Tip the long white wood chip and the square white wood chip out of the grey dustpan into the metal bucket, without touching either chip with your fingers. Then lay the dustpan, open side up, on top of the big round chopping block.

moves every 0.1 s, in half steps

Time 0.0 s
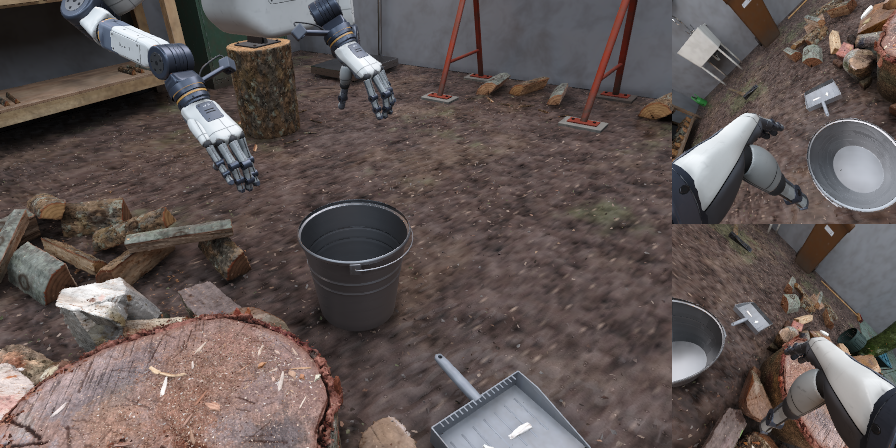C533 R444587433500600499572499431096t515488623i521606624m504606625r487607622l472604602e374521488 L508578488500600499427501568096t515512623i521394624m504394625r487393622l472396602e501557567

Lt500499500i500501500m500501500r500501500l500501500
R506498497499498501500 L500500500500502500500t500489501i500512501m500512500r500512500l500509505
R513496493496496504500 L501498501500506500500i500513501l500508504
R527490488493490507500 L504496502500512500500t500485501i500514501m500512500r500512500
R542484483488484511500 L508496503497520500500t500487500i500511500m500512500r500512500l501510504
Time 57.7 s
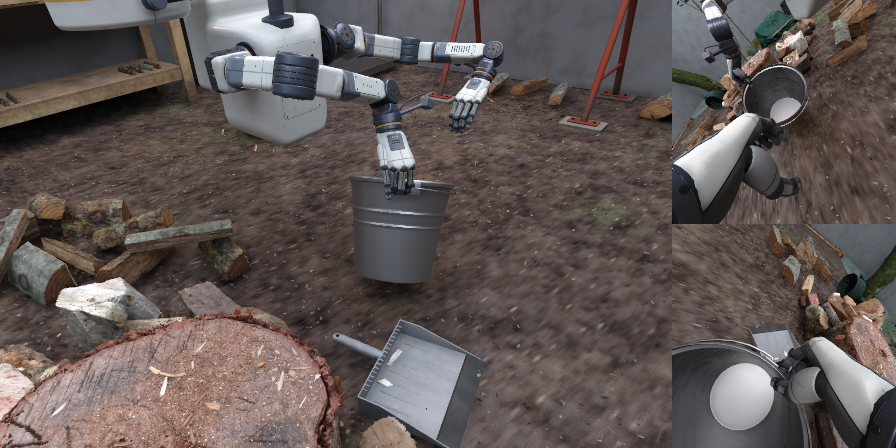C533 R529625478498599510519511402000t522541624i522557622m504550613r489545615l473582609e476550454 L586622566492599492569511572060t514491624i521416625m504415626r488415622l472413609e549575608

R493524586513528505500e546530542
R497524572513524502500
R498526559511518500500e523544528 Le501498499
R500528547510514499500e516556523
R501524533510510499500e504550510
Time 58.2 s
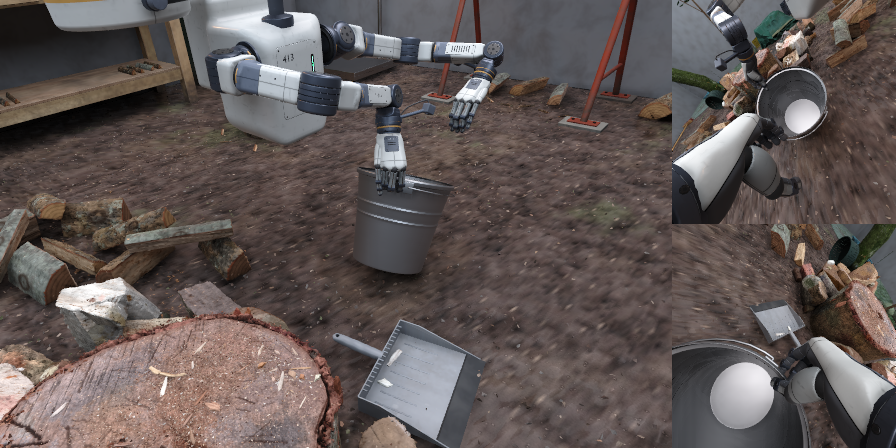C533 R529634495500599516500516401000t523541624i522558622m504550613r489545615l473582609e486562464 L586622566492599492569511572060t514491624i521416625m504415626r488415622l472413609e549575608

R499524520510508499500e498550507
R491532505e487546493
R485540490511500500500e478536480
R481546480514498500500e470540474
R481550474e468532472
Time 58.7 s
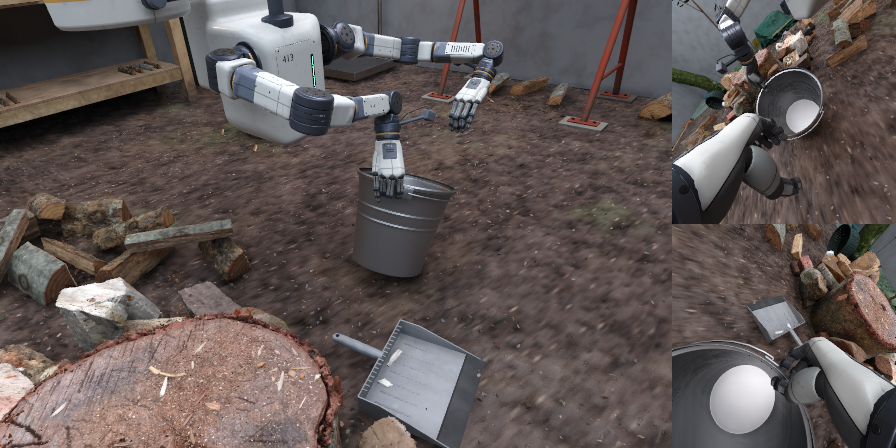C533 R527636490502598519496519402000t523543623i522558622m504550610r489545615l473582609e482570461 L586622566492599492569511572060t514491624i521416625m504415626r488415622l472413609e549575608

R480554473513498502500
R479556475
R479558478511496503500
R482560481511496503500
R482562484
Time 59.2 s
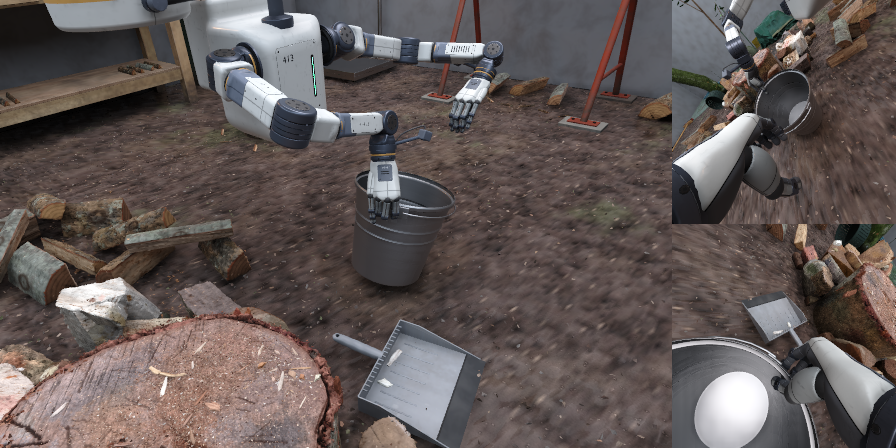C533 R523645479502597524497524403000t523543623i522556621m504550608r489545615l473582609e473572453 L586622566492599492569511572060t514491624i521416625m504415626r488415622l472413609e549575608

R484558483508498503500
R486552480507498502500
R489542477506500500500
R492528480e492506497
R493518490i499489495m503486492e497502500
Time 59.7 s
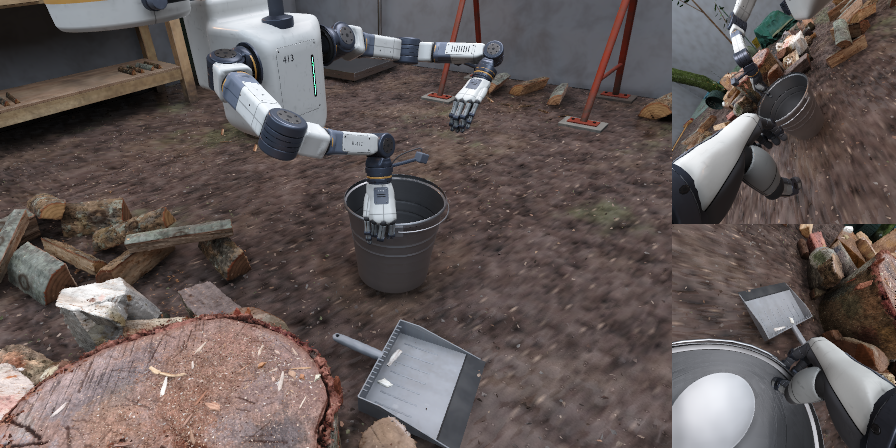C533 R520654473501596528497528404000t522542624i522555621m503552612r488546615l473582609e467576450 L586622566492599492569511572060t514491624i521416625m504415626r488415622l472413609e549575608

Re503502503
R497506500m503486491r501500500
Rr501500499
hold
R497508503497500500500t499524489i499492497m502490495r499500500
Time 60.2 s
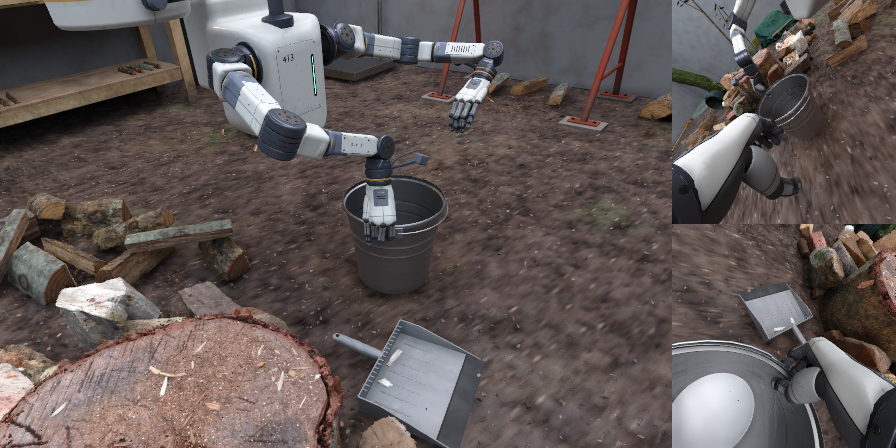C533 R520655473501596528497528404000t522542624i522555621m504552613r489546614l473582609e467577450 L586622566492599492569511572060t514491624i521416625m504415626r488415622l472413609e549575608

Rt499507497i500498499m501497498r500500501
Rt500499500i500501500m500501501r500501501l500501500
Rt500497500i500504500m499503501r500503501l500503500
Rt499494500i500506501m499506502r499507501l500506500
R499504501t496473500i500524503m498525509r499520504l500515496
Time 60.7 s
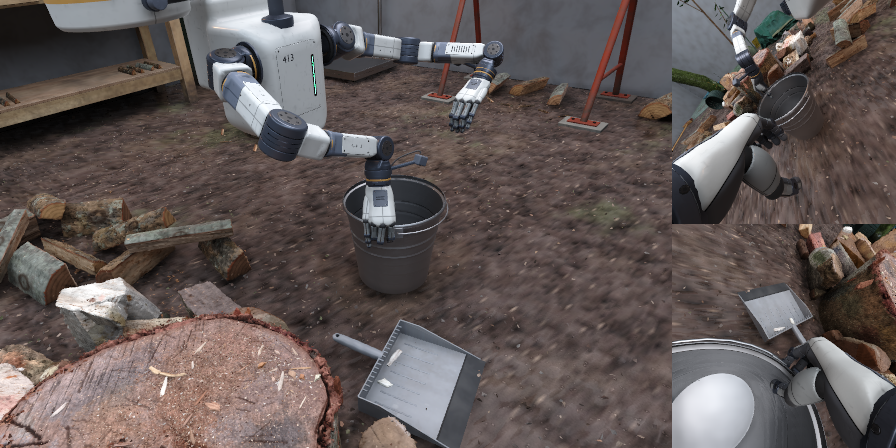C533 R520656473502596527497527404006t522537624i523560622m503556614r488551616l472587609e467577450 L586622566492599492569511572060t514491624i521416625m504415626r488415622l472413609e549575608

Rt495470500i499529504m499522509r498532506l500516495
Rt495476500i499521502m501523508r499527504l500509496
Ri499508501m502511504r500517502l500501500
Rt498497500i499500500m502507502r500508500l500495502
Rm501503501r500505501l500495502
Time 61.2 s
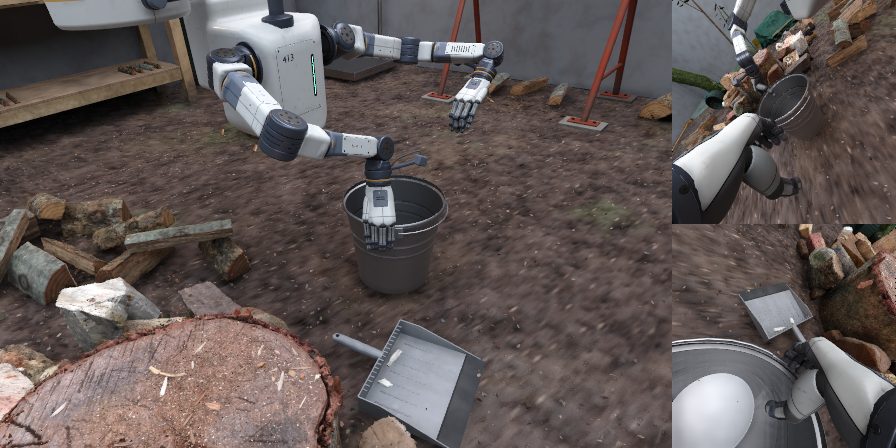C533 R520656473501596527497527404059t516509624i521584625m504583625r487582621l472595607e467577450 L586622566492599492569511572060t514491624i521416625m504415626r488415622l472413609e549575608

Rt499500500l500493503
Rm500501501l500493502
Rl500496501
hold
Rl500499500
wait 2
R500498500
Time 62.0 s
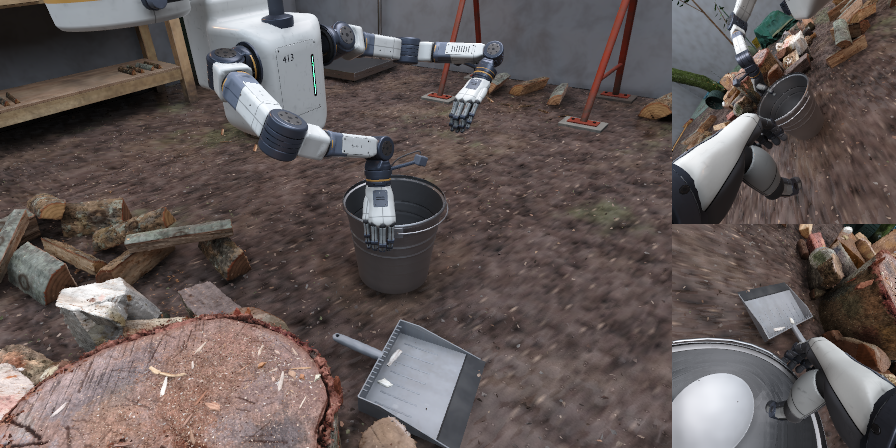C533 R520656473501596527497527404060t515509624i521584625m504584626r487585622l472587609e467577450 L586622566492599492569511572060t514491624i521416625m504415626r488415622l472413609e549575608

R499492499
R499480496
R499464493
R496454487499502501500
R492450477497506500500
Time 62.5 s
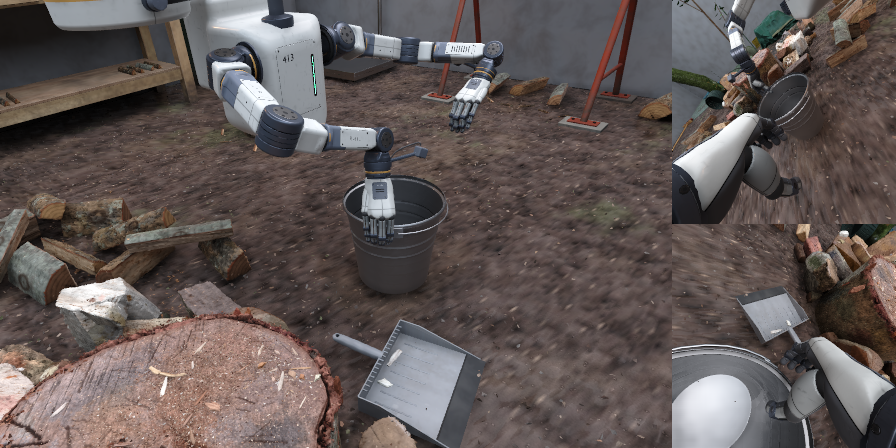C533 R520649471501596527497527404060t515509624i521584625m504584626r487585622l472587609e466573448 L586622566492599492569511572060t514491624i521416625m504415626r488415622l472413609e549575608

R485454464493510498500e482466481
R477470450489516497500
R472484436486522494500
R470498427483526494500
R470510427483526494500
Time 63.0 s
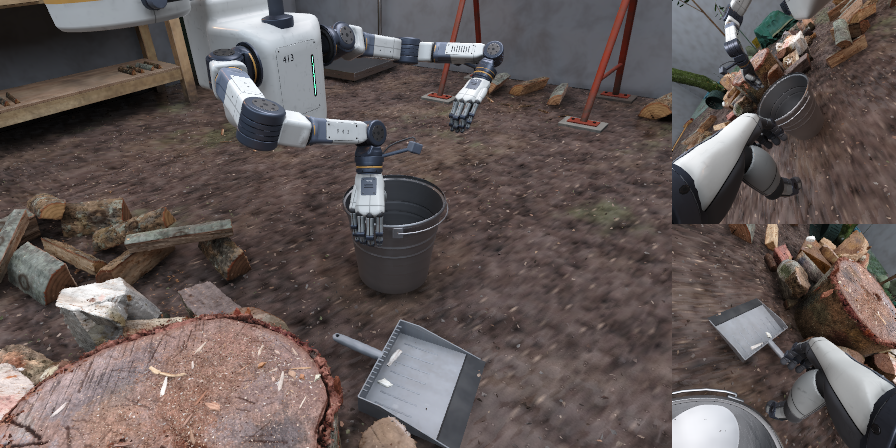C533 R514642456509598515481517403060t515509624i521584625m504584626r487585622l472587609e458568443 L586622566492599492569511572060t514491624i521416625m504415626r488415622l472413609e549575608

R471528431485522495500
R472542436486520497500e482512495
R476558443489518497500
R482570449492514497500
R482580451492512497500
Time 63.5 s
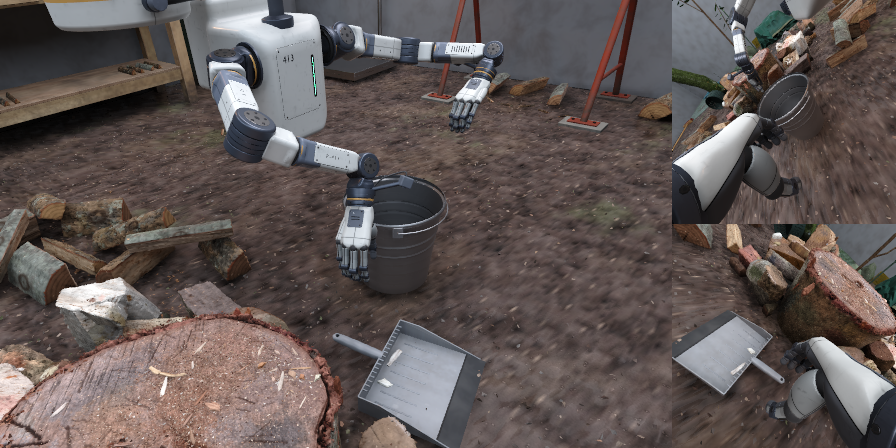C533 R507655438514599502464507407060t515509624i521584625m504584626r487585622l472587609e453574442 L586622566492599492569511572060t514491624i521416625m504415626r488415622l472413609e549575608

R483582453492512497500
R482584451492512497500e507544519
R481580454492512497500e509542521
R484570460492510497500e511540523
R487558466494508497500
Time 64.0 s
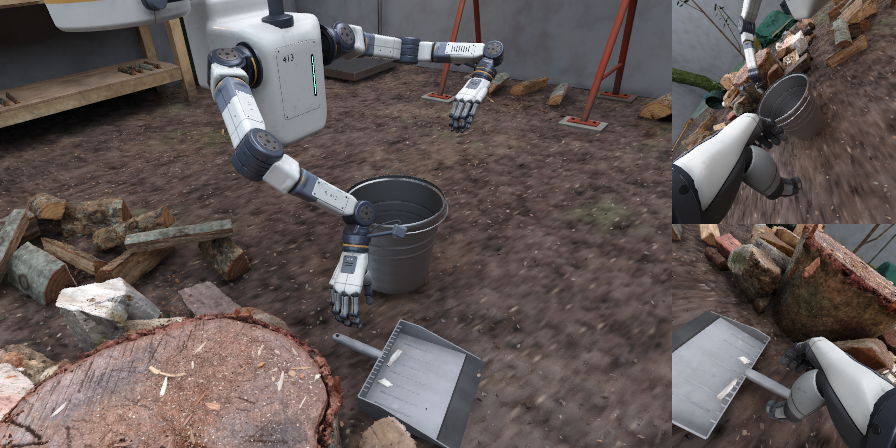C533 R502677425516598493454501411060t515509624i521584625m504584626r487585622l472587609e454586447 L586622566492599492569511572060t514491624i521416625m504415626r488415622l472413609e549575608

R492538477496506498500
R496522487
R499508496
R499504499
R500500500
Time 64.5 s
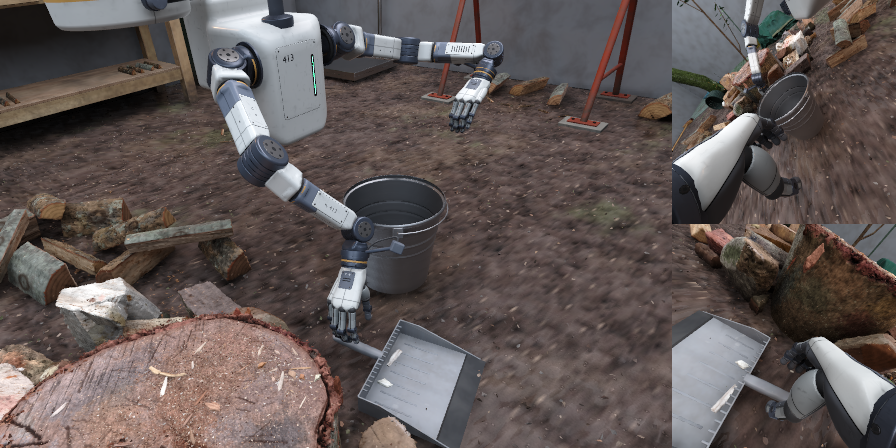C533 R501683422517598490452500412060t515509624i521584625m504584626r487585622l472587609e455590450 L586622566492599492569511572060t514491624i521416625m504415626r488415622l472413609e549575608

hold
Rl499495501
Rl498484502
Rl498484502
Rl499484501
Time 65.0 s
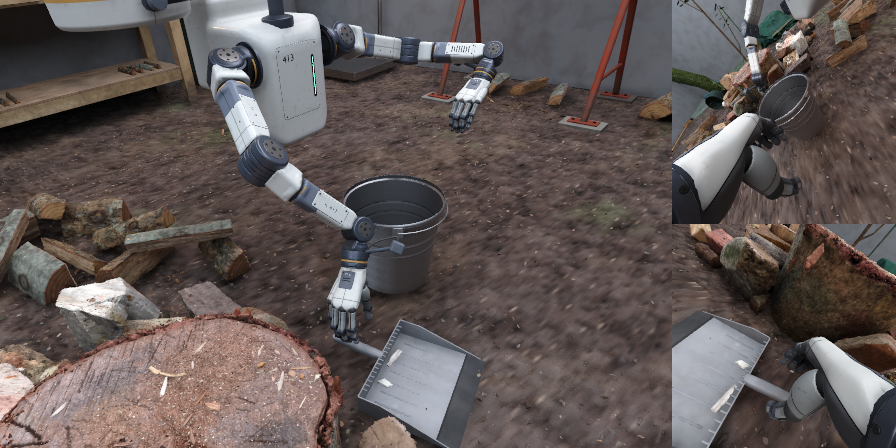C533 R501682422517598490452500412060t515509624i521584625m504584626r487585622l470574611e455590450 L586622566492599492569511572060t514491624i521416625m504415626r488415622l472413609e549575608

Rl501485499
Rl503486498
Rl505487497
Rl505487496
Rl505489496
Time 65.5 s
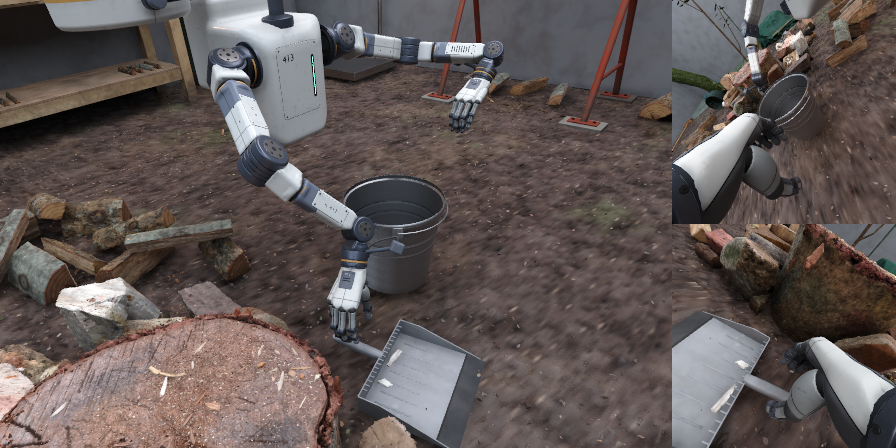C533 R501682422517598490452500412060t515509624i521584625m504584626r487585622l475553608e455590450 L586622566492599492569511572060t514491624i521416625m504415626r488415622l472413609e549575608

Rl503492496
Rl502496497
Rl501497497
Rl501498497
Rl501497497
Rl501497497
R500502500l501497496
